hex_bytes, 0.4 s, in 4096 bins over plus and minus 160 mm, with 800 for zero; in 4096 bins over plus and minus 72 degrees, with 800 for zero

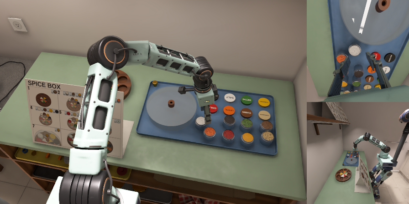R 170 956 673, 15 99 2, -13 0 99, 61. Base. Camera 1043, -4 79 61, 100 6 0

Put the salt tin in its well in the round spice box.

8997D47E883E8009BC8F6800800800
